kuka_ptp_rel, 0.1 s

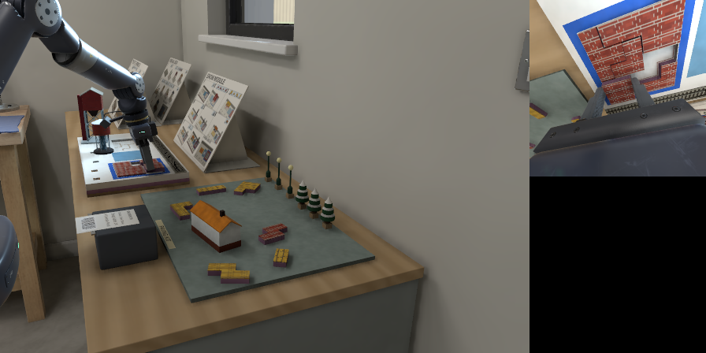R joints -45 54 63 -8 56 49, 492 402 63, 17 0 -99, -1 100 0, 50. Torso joints 512. Base. Camera 317 -851 452, 37 87 -33, 92 -39 1

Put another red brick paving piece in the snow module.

PTP_REL {A1 -0.01, A2 0.17, A3 0.02, A4 -0.02, A5 -0.18, A6 0.04}
GRIP(43.5)
